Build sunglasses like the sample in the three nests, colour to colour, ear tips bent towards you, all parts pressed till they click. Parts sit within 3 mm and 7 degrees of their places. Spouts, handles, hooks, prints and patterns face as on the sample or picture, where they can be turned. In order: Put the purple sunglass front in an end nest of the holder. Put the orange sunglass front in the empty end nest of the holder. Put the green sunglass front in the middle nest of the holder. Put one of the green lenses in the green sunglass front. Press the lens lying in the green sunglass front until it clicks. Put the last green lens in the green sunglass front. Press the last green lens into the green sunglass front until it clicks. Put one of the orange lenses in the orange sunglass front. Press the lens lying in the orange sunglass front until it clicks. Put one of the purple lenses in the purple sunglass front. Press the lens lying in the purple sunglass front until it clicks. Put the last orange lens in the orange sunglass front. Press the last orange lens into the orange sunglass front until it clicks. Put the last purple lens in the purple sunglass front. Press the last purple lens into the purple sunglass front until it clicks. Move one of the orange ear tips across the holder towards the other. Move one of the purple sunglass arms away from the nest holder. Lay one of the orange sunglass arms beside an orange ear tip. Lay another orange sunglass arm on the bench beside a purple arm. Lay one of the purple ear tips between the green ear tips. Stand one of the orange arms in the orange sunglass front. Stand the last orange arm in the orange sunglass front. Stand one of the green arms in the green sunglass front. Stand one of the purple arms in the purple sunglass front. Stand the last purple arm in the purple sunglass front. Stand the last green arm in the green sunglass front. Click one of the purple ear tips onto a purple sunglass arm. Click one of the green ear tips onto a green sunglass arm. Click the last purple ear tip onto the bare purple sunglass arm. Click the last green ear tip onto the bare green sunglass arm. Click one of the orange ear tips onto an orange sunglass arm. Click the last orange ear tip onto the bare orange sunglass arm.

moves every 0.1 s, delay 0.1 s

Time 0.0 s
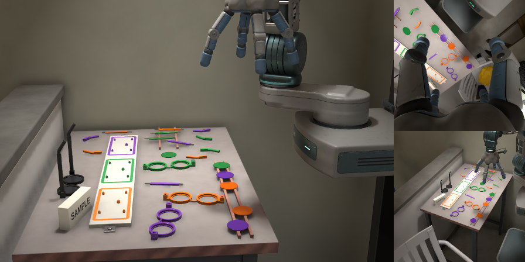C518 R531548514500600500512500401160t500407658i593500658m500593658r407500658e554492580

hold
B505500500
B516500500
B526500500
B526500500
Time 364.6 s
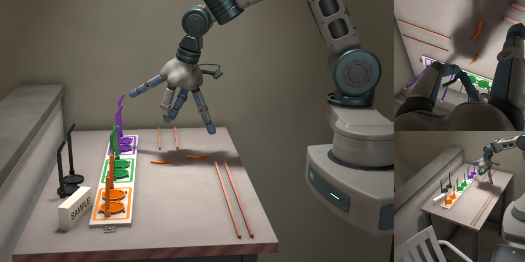C518 R479594572468593517454500411005t500488657i620500642m500512658r380500642e563502554

R448482476507515512500
R452486479507513510500
R462496486505508506500
R473504494
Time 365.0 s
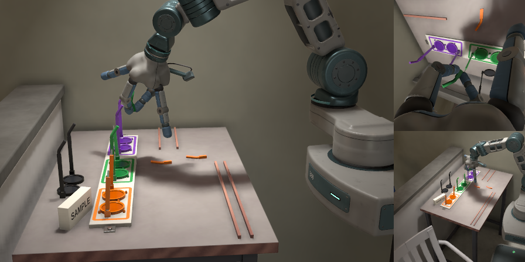C518 R458587562460586532437499422005t500488657i620500642m500512658r380500642e548506545

R485506499501501501500
R492503500
R497501499
R499501500
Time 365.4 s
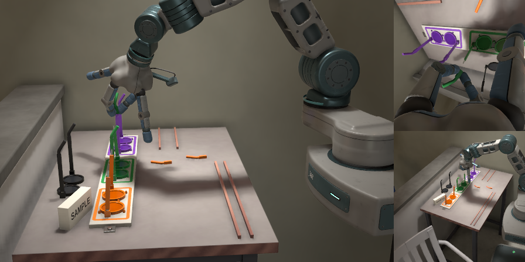C518 R452589561459585534436500423005t500488657i620500642m500512658r380500642e544508544

hold
hold
hold
R500501500501506500500t500502499m500495497e494506495
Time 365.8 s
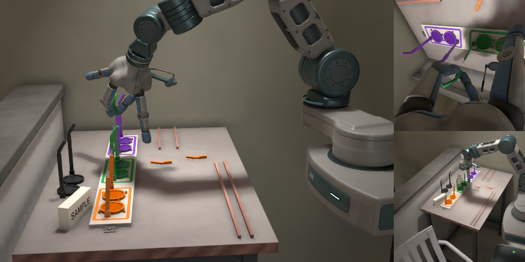C518 R452589561459585534436500423005t500488657i620500642m500512658r380500642e544508544

R499502500502514500500t500503499i499500501m500494497r501500501
R498504499503522501500i498500502r502500501
R497505500504528501500m500495498r502500502
R497505501504533501500i498500502r502500502
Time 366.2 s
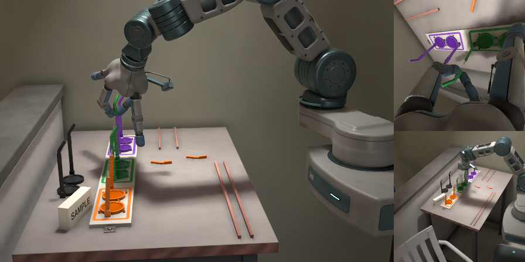C518 R452590562470583547417501444004t500488657i619500643m500512657r382500643e535512537

R496505500505534500500r505500504
R497505500505530499500r502500502
R498505499504525499500
R500506500502516500500i499500501m500495497
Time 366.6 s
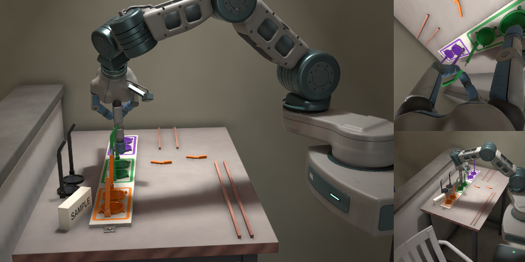C518 R451592563493580559401504484004t500488658i618500644m500512657r384500645e516521526

R500507500502508500500
R500505501
R499504500m500496498
R500502500500500500500
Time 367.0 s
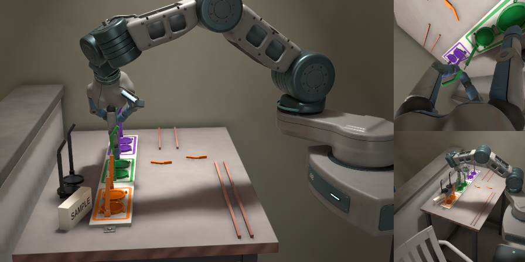C518 R451594563498579561400504491004t500488658i617500645m500511657r384500645e512523524

hold
hold
hold
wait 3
R496500500502501496500
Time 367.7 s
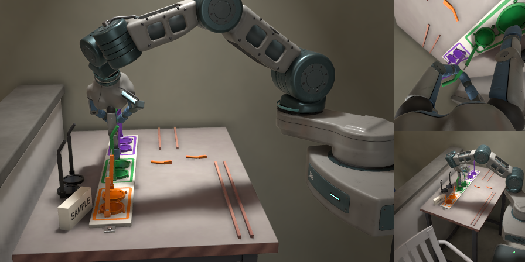C518 R451595563498580561400504491004t500488658i617500645m500512657r384500645e512523524

R492501500504501493500
R493502498504501494500
hold
hold
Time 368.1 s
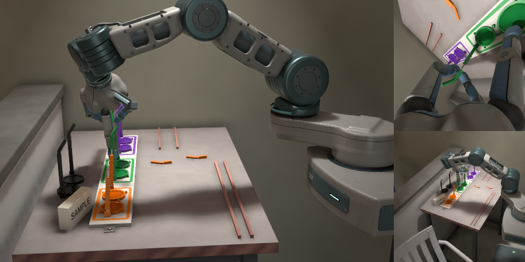C518 R449595563504577564401511493004t500488658i617500645m500512657r384500645e505527519

R500500500
hold
hold
R500501500e501495499
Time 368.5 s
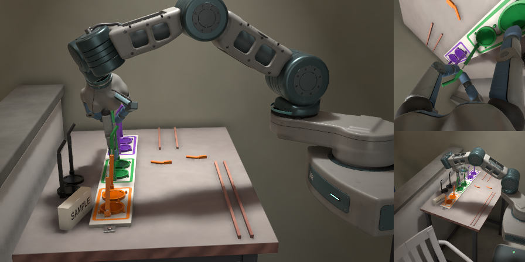C518 R449595563504577564401511493004t500488658i617500645m500512657r384500645e505527519

R500502500
R500503500
R501504500
R501505500
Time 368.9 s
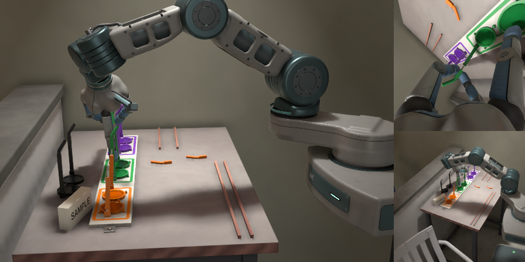C518 R449596563504577564401511493004t500488658i617500645m500512657r384500645e505526519

R501506499
R500504500
hold
hold
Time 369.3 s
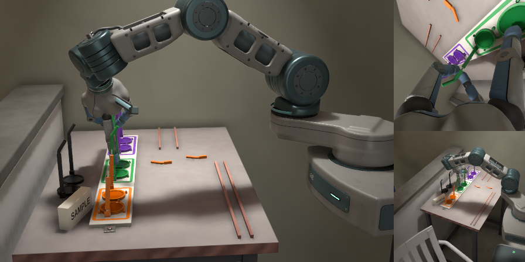C518 R450598563504577564401511493004t500488658i617500645m500512657r384500645e505527519

hold
R504501497504498506500t500506497m500492496e514491501
R507502494507497512500t500509495i498500502m500488493r502500501
R507501495506497510500t500511494i496500503m500485492r504500503
Rt500512493i495500504m500482489r505500504
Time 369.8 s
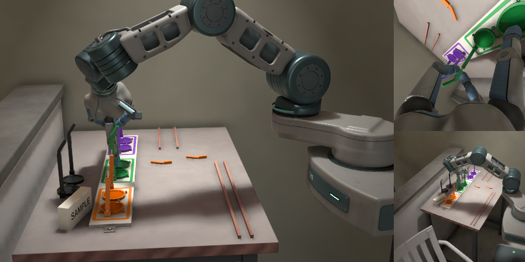C518 R451598561495572569400501491003t500489657i616500645m500511657r385500646e512523519

Rt500510495i495500504m500484491r507500505
R500500500499500500500t500508496i495500503m500487493
Ri497500502r503500502
Ri498500501
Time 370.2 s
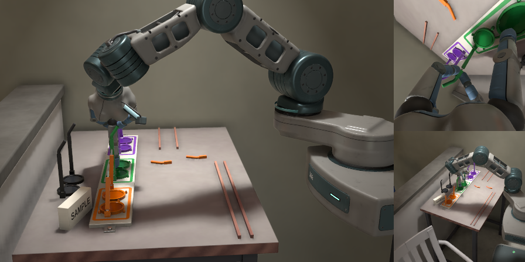C518 R451598561493572569401500490003t500489657i610500650m500511657r392500651e512523519

R499501500i496500503r501500501
R499505500
R500508500
R500509500i501500499r499500499
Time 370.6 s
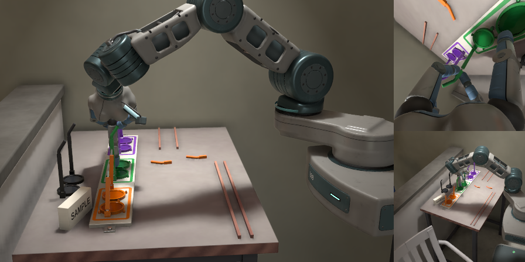C518 R451599561493572569401500490003t500489657i606500652m500511657r392500651e512524519

R500508500i503500498
R500510500t500509495m500485492
R500511500500500499500t500511494m500482490
Rt500513492m500479487
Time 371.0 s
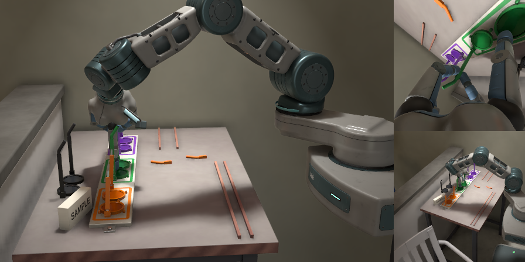C518 R451601561492572569400499490002t500490656i608500651m500511657r392500651e511524519

Rt500515491m500476485
Rt500517490m500474483
Rt500518489m500471480
Rt500514492m500478486
R500506501t500505498m500492496
R500504501t500499500m500501500
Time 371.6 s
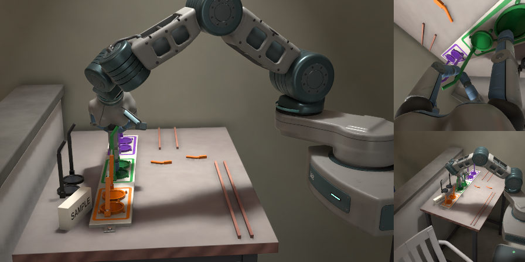C518 R451601561493571570400499490002t500490656i609500651m500511656r391500651e511524519

R500502501t500497500m500503500
R500501500t500495500m500505500
R500498500
R500496500
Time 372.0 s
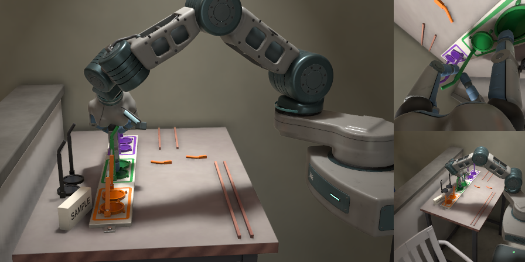C518 R451601561493572569401500490011t500485656i609500651m500515657r391500651e511524519

Rt500498500i507500495m500502500r493500495
Rt500498501i511500492m500502501r489500492
Rt500498501i508500494r491500493
Rt500498501i506500495m500502501r494500495
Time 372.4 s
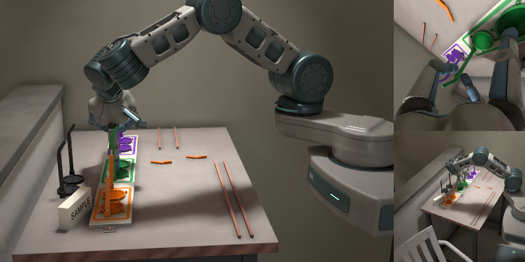C518 R451600561493572569401500490015t500483657i617500645m500517657r383500645e511524519

Ri506500495r494500495
R501499499500496500500r494500495
R502499498500489500500i505500495
R505494494500481500500
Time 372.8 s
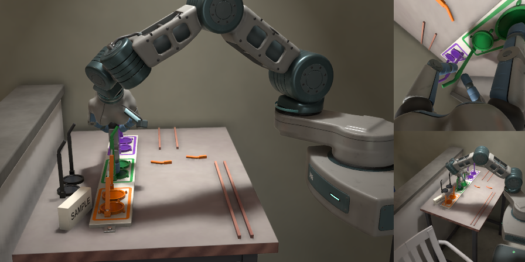C518 R451600560488572569401500483018t500482657i622500640m500519658r377500639e514522520

R508487488500474500500
R513482486497470499500r499500499
R519480490492471496500
R522480496488474492500
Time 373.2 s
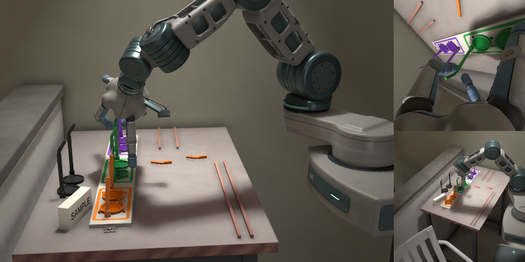C518 R456594555465575556415501447018t500482657i624500638m500519658r376500638e534509529

R521481498487475490500
R523488501487475488500
R528498508489474488500
R531509514491474487500
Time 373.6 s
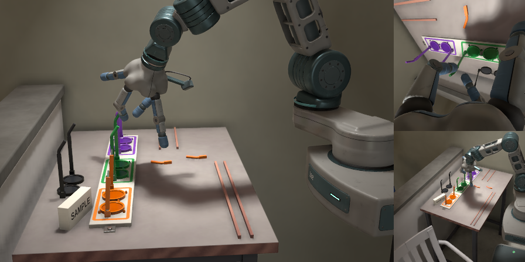C518 R465589555462588529440501420018t500482657i624500638m500519658r376500638e553501544

R534517518492473487500
R535522519493473486500
R536523520494473486500
R535524520496473486500
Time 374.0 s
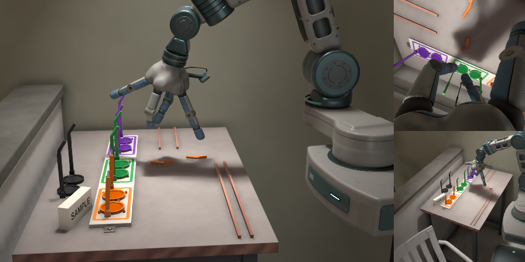C518 R480598562472596508475501403018t500482657i624500638m500519658r376500638e561500554

R534523519497473486500e501508518
R534523518499474486500
R533522517500475486500
R527519513501479488500
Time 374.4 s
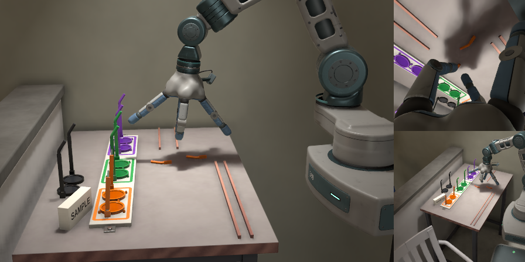C518 R495607569491600499513500401018t500482657i624500638m500519658r376500638e560503560

R519514510502485492500
R512508506502491495500
R506504503501495497500
R502502501
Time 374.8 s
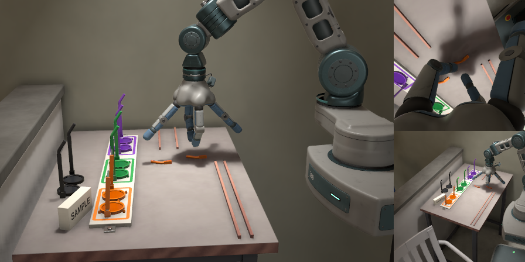C518 R501611572500600500529500404018t500482657i624500638m500519658r376500638e558504561

hold
R501500500500500500500
hold
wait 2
R504508502
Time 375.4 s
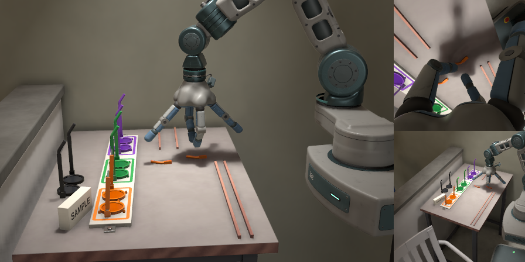C518 R501612572500600500530500404018t500482657i624500638m500519658r376500638e559504561

R509517503
R510520503500501500500
R508517502
R504514501
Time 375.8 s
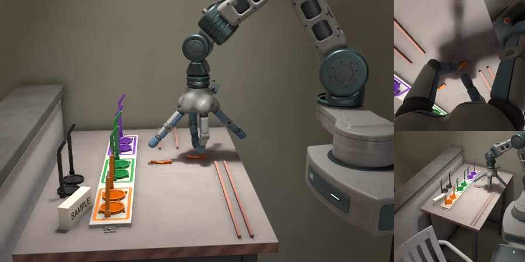C518 R504618573500600500529500404018t500482657i624500638m500519658r376500638e557505562

R502512500
R501507500
R500502500
hold
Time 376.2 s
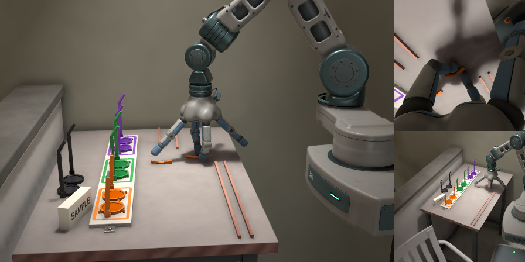C518 R505622573500600500529500404017t500482657i624500638m500518657r376500638e556506562

hold
Rt500504500m500495500
hold
Rt500505500m500495500
Rt500505500m500495500
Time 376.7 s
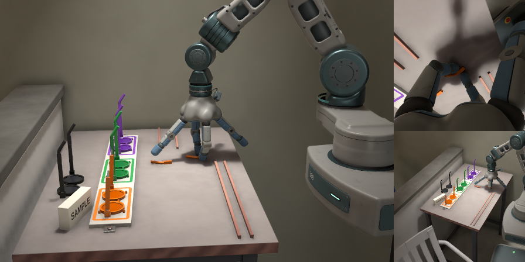C518 R505622573500600500529500404010t500486657i624500638m500514657r376500638e556506562

Rt500505500m500495500
R500501500t500505500m500495500
Rt500501500m500499500
Rt500502498i499500501m500496497r502500501
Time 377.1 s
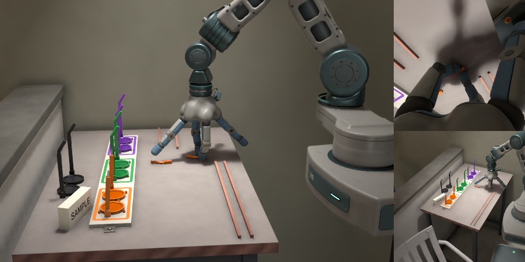C518 R505621573500600500529500404003t500489658i624500638m500512658r376500638e556506562

Ri497500503m500496497r503500503
Rt500503499i496500504m500495498r504500504
Rr506500505
hold
